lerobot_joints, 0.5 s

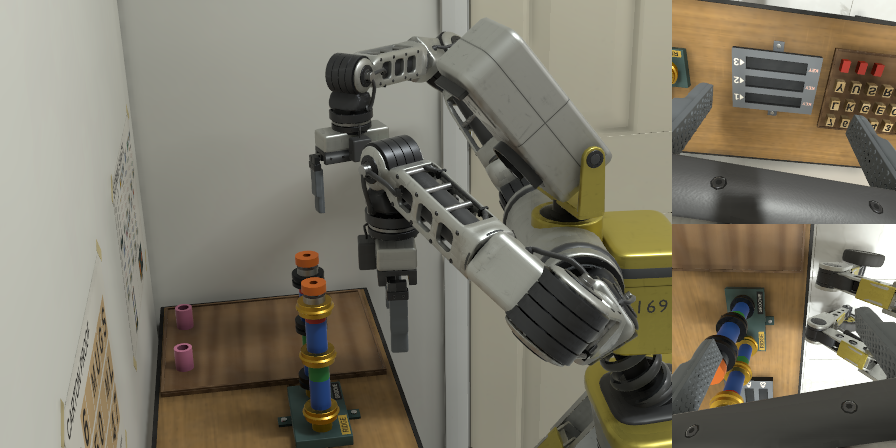R joints 150 43 -118 106 -46 96 124, 347 -186 327, 0 0 -100, -94 -35 0, 110. L joints 146 59 -106 115 130 -107 58, 305 245 322, 0 0 -100, 0 100 0, 110. Torso joints 273. Base. Camera 363 1465 945, 1 -93 -37, -100 1 -5
{"right_j1.pos": 150.4, "right_j2.pos": 42.7, "right_j3.pos": -117.7, "right_j4.pos": 106.4, "right_j5.pos": -45.8, "right_j6.pos": 95.9, "right_j7.pos": 124.3, "right_grip.pos": 100, "left_j1.pos": 145.5, "left_j2.pos": 59.2, "left_j3.pos": -105.6, "left_j4.pos": 115.4, "left_j5.pos": 129.6, "left_j6.pos": -107.2, "left_j7.pos": 58.5, "left_grip.pos": 100, "t1.pos": 273.2, "forward.pos": 0.0, "left.pos": 0.0, "turn_left.pos": 0.0}

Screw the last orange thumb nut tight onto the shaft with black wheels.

{"done": true}
